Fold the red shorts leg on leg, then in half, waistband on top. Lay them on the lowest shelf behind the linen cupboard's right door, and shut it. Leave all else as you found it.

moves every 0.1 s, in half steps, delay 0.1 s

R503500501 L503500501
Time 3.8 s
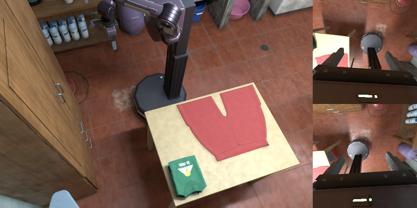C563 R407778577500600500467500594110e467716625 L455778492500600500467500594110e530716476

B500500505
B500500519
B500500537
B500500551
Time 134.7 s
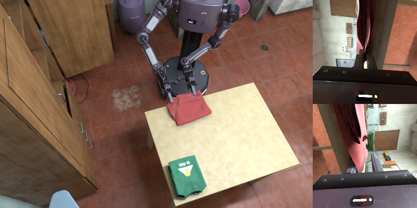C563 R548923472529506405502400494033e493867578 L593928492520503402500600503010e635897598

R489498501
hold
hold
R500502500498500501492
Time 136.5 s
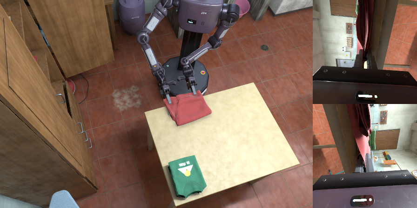C563 R546926472529506404502400495004e494868579 L593928492520503402500600503010e635897598

L503486501500500500520
L503482501
R503498501 L503482501
L502488499e510502481
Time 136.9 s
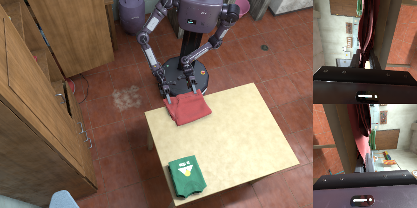C563 R546926472529506404502400495004e494868579 L593925492520503402500600503029e636897599

Le514502466
Le515500460
L503498501500500500508e514498461
L503496501e510498468
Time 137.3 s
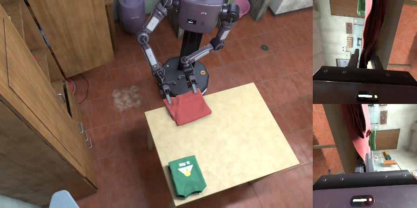C563 R546926472529506404502400495004e494868579 L593924492520503402500600503037e639898594

L503492501e507500478
L503492496e503500485
L501494488
L501498484
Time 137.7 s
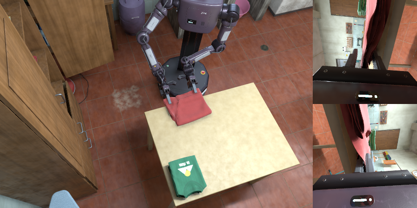C563 R546926472529506404502400495004e494868579 L593923491520503402500600503038e641897588

L499500485
L496498488
L494498489
L493498490
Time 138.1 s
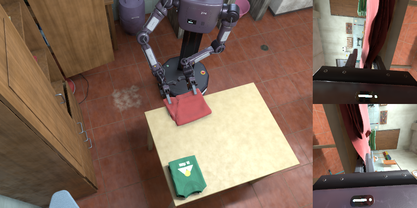C563 R546926472529506404502400495004e494868579 L592923488520503402500600503038e640897587

L491498491501500502500
L489500492
L487500493
L486498494
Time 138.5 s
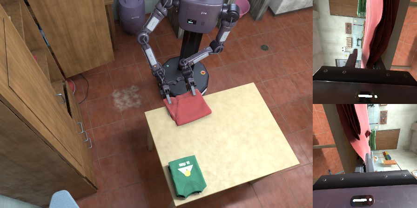C563 R546926472529506404502400495004e494868579 L590923486520504402499600504038e637897586

L485498492
L483498493
L484498495500498500491e478492484
L489500497e485492481
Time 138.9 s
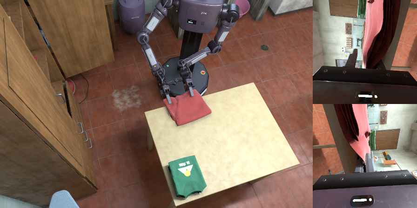C563 R546926472529506404502400495004e494868579 L585923484521504402499600504038e632895583

L497504499500500500482e494496485
L501506502e499496489
L503508501501500502490e497496490
L503510501501500502490e497496490
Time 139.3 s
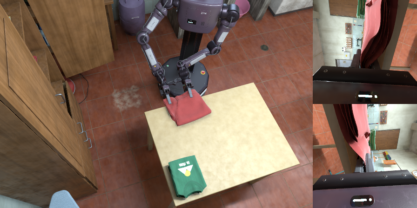C563 R546926472529506404502400495004e494868579 L585924484521504402499600504014e631895581

L503508501500500500493e497496490
L503504501500500500494e496498493
L503502501500500500495
L503502501500500500495
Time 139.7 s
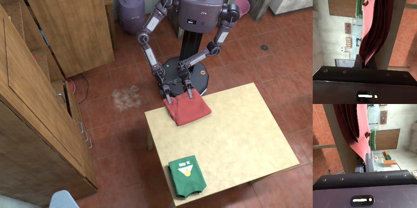C563 R546926472529506404502400495004e494868579 L585926484521504402499600504009e631894580

L501500502500500500495
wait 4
L503498501
hold
L502498499
hold
hold
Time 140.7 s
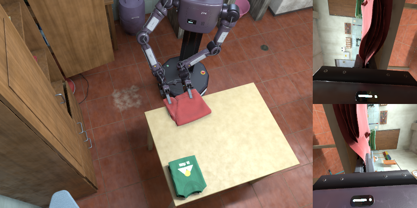C563 R546926472529506404502400495004e494868579 L585926484521504402499600504009e631894580

R502486499 L503486501
R504474498 L504472498e507504510
R503464496 L504466495e507506517
R503460496 L504462495e506504515
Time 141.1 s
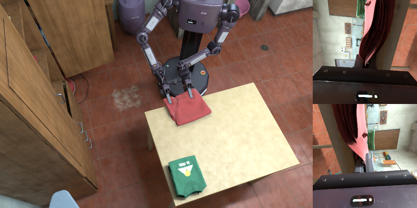C563 R546922471529506404502400495004e492866579 L585922483521505402499600505009e632895582

R504460495 L504460495e505504513
R503458494 L503458496e501502515
R504460495 L504460498e499502516
R503460496 L504460498e497502515
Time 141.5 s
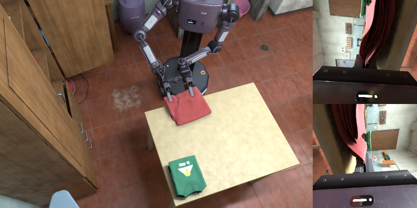C563 R546914470529506404502400495004e489862579 L586914482521505402499600505009e633896584

R504466498 L505466497e495502516
R503468496 L503470496e492500515
R504482498 L502482499e494500510
R503492501
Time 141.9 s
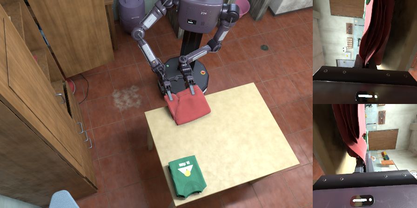C563 R546908469529506404502400495004e486858579 L586908481521505402499600505009e633896588

hold
L504498503
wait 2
R504498503
R505496504 L504498503
hold
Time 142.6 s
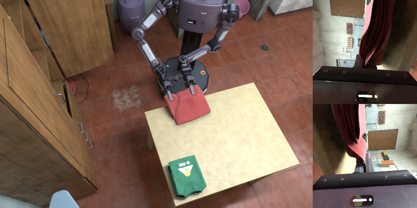C563 R547908469529506404502400495004e485858579 L586907481521505402499600505009e632896589

hold
hold
R505484493500502500500 L505484493
R508470485 L509468482
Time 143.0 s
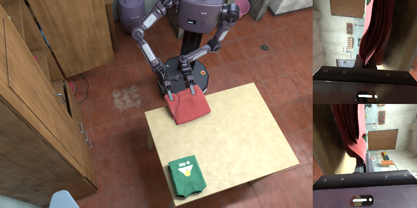C563 R547907469529506404502400494004e485858579 L586907481521505402499600505009e633896589

R510460481500502500500 L511460478498502501500
R509458482500502500500e500480487 L510458479
R508454485500502500500e498478488 L509454482
R507454487500502500500e495480491 L508452485
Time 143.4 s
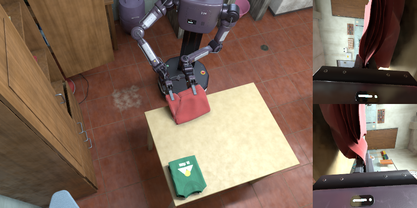C563 R549897464527506404502400494004e485853576 L588898475520504402499600504009e634896585

R503450494499504498500 L505450488500502500500
R502444499500506500500 L505444493500504500500
R500440504500508500500 L504440495497506499500
R497434508498510501500 L502436495497510499500
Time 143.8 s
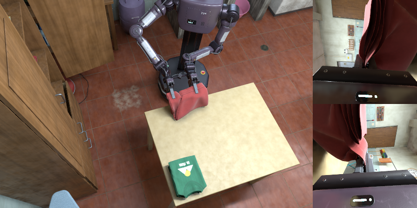C563 R549886463523506403501400494004e482849577 L589886473517504402499600504009e636896583

R495434512498512501500 L497434495498510501500
R494434510499512498500e488476504 L497436495498510501500
R492444511499512498500e490478503 L495444496500510500500
R489452514500512500500 L494452497500512500500
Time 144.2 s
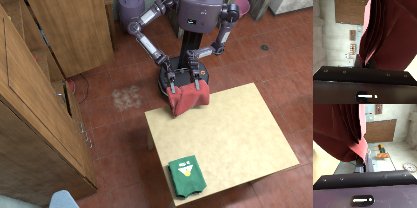C563 R547874465515506401501400494004e479845578 L588874471510504401499600504009e638896581

R488460524500516500500 L490458503497514499500
R486464534498518501500 L487464509497516499500
R484472542498520501500 L482472518500518500500
R480478549500520500500 L480478522500518500500
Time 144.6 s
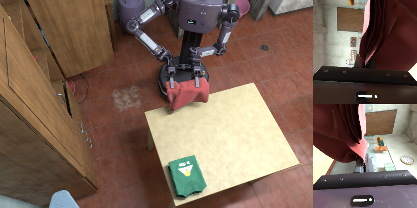C563 R543865472501506400500400494004e477843581 L584865473497505400500600504009e642896579

R480486549500518500500 L479486524498516501500
R479492547498516501500 L479492524498516501500
R479498547498516501500e507504492 L478496523500514500500
R481500546500516500500 L477498525500512500500
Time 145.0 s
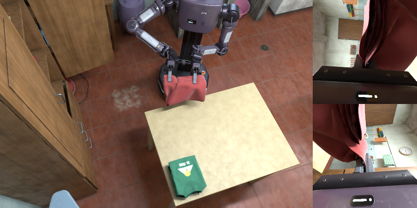C563 R539863481490506401500400494004e476844582 L580864477487504401501600504009e645896580

R480498544499516498500 L475498526498512501500
R483500541497514499500 L479498524498510501500
R491500525498508501500e510522497 L488498515499506498500
hold
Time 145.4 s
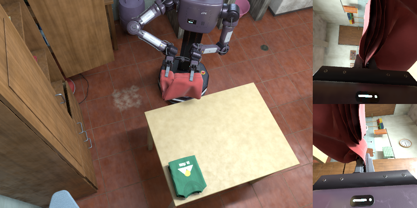C563 R534863490480506402499400494004e478846580 L574864482479504402501600504009e647896582

hold
hold
hold
hold
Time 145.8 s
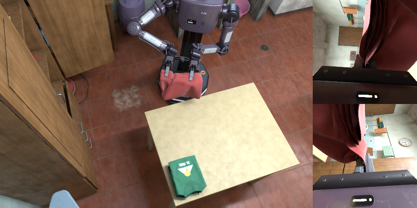C563 R534863490479506402499400494004e479848581 L574864482479504402501600504009e647897582

hold
hold
R502498504
hold
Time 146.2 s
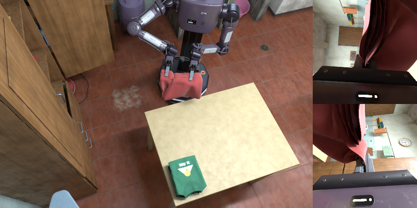C563 R534863490479506402499400494004e479848581 L574864482479504402501600504009e647897582

hold
hold
hold
hold
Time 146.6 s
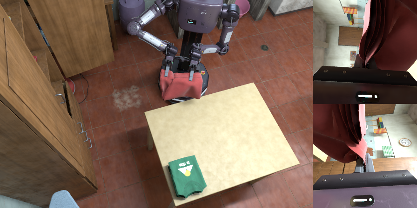C563 R534863490479506402499400494004e478848581 L574864482479504402501600504009e647897582

hold
hold
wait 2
R504498503e501512506
Re502534521
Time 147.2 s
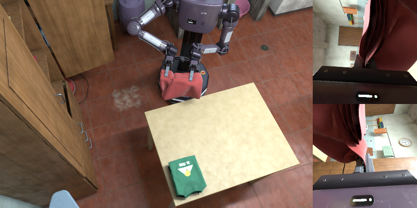C563 R534863490479506402499400494004e478848581 L574864482479504402501600504009e647897582

Re505550531
Re507552535
Re511552535
R504498503e514552536
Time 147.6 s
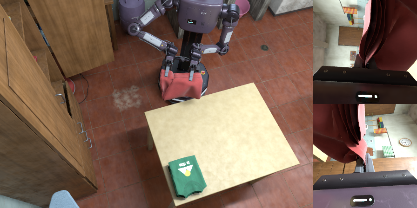C563 R534864490479506402499400494004e479857587 L574864482479504402502600504009e647897582

Re519554537
Re524554537
Re528552537
Re533552537
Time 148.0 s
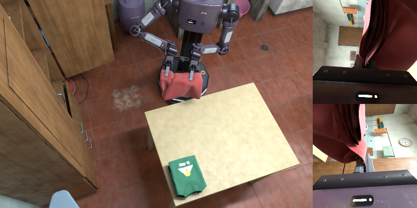C563 R534864490479506402499400494004e485872597 L574864482479504402501600504009e647897582

Re537550537
Re543550539
Re550550539
Re556550538
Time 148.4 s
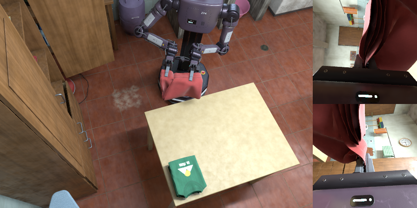C563 R534863490479506402499400494004e491880604 L574864482479504402501600504009e647897582

Re562546538
Re569544537
R504496503e575540536
Re581534535
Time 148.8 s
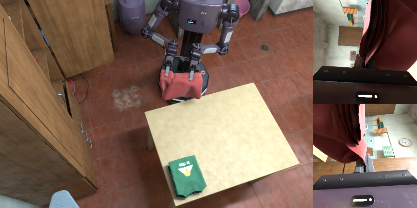C563 R534864490479506402499400494004e505890613 L574864482479504402501600504009e647897582

Re582526532
Re556516521 L502498504
hold
hold
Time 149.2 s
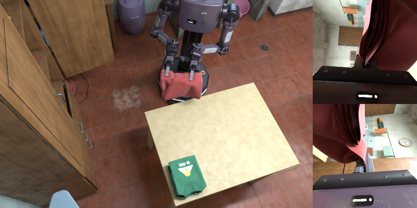C563 R534863490479506402499400494004e521896619 L574864482479504402501600504009e647897582

hold
R501498502
hold
hold
B501500498
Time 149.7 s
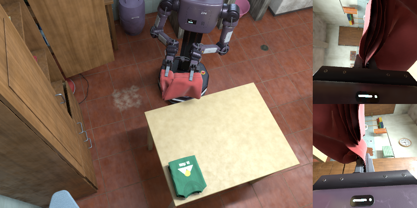C563 R534863490479506402499400494004e521896619 L574864482479504402501600504009e647897582

B503502491
B507503482
B511505473
B515506464
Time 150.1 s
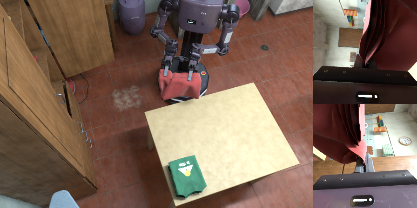C563 R530863491476506403499400494004e521896620 L569863481475504403502600504009e645897576

B518508455
B521509448
R502498504 B524509441
B526510435
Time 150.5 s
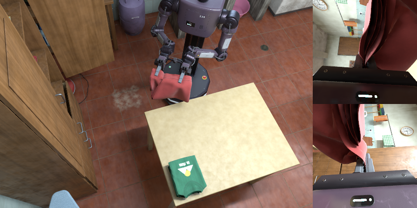C563 R515863492464506407498400494004e522896622 L553864478463504407502600504009e641897564

B528511430
B530512426
B532512423
B533512421
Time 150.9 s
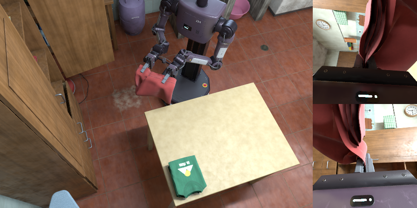C563 R487863501442506418497400495004e525896625 L520864477442504419503600503009e624897538

B532512420
B532512420
B531512422
B530511426
